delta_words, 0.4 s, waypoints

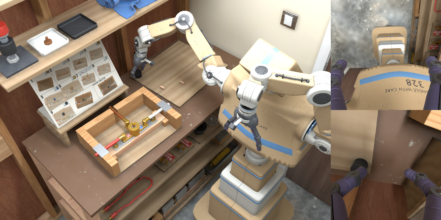R -209 1312 1495, -20 97 12, -54 -1 -84, 61, tips 0 -39 146, 0 39 147. L 241 1051 816, 0 100 0, -72 0 70, 126, tips 0 75 146, 0 -74 147. Base. Camera 1446, -3 74 68, 100 4 0

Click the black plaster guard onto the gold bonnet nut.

R left 19 down 49 away 109 ccw 6 tipright 2 open 1t500500500i500500500 L right 0 tipaway 0 B500500500
